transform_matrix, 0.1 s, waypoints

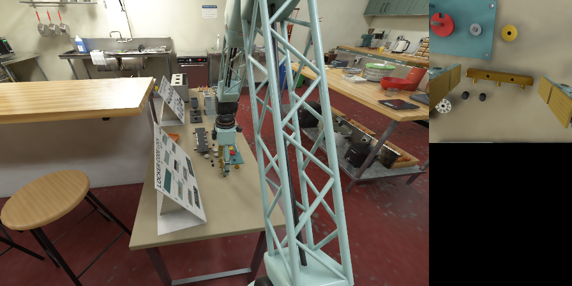R 628 -232 41, 1 0 -100, -92 39 0, 136. Base. Head -31 36. Camera 55 165 680, 69 -41 -59, -51 -86 0
matrix: -0.391 -0.920 0.005 0.628 -0.920 0.391 0.000 -0.232 -0.002 -0.005 -1.000 0.041; gripper: 0.136
base: 0.000 0.000 0.000
head: -0.538 0.628

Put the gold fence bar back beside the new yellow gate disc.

matrix: -0.381 -0.924 0.001 0.628 -0.924 0.381 0.002 -0.231 -0.003 0.000 -1.000 0.042
base: 0.001 -0.001 0.000
head: -0.544 0.631
